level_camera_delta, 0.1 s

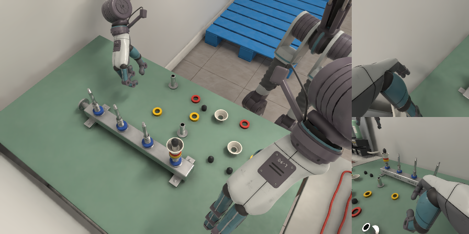R -146 715 644, 42 89 -18, -39 0 -92, 19, tips 24 31 133, 25 85 135, 8 54 93. L 112 472 132, 0 100 0, 77 0 64, 119, tips 21 13 152, 30 -130 154, 6 -130 154. Base. Camera 794, -1 83 55, 100 2 0

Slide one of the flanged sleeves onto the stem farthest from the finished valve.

R538505515500481499499t500500500i500499500m500500500 L500500500 B500500500
